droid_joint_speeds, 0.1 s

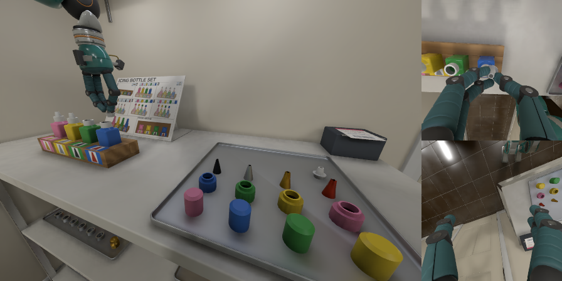R joints -16 141 45 87 -44 96 117, 398 -317 367, 0 0 -100, 0 100 0, 126, tips 0 -75 146, 12 74 147, -12 74 147. L joints 66 121 -66 105 -67 77 -69, 315 549 161, 1 -1 -100, 31 -95 1, 1, tips 0 11 146, 12 -11 147, -12 -3 145. Torso joints 474. Base. Head 39 20. Camera 180 58 207, 73 59 -34, 63 -78 0

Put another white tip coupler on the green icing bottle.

[0.00, -0.01, 0.00, 0.01, 0.00, 0.00, 0.00, 0.00, 0.000, 0.000, 0.000, 0.000, 0.000, 0.000, 0.000, 0.000, 0.000, -0.10, 0.24, -0.23, -0.43, 0.22, -0.05, -0.75, 1.00, 0.000, 0.000, 0.000, 0.000, 0.000, 0.000, 0.000, 0.000, 0.000, 0.000, 0.000, 0.000, 0.00, 0.00, 0.00]
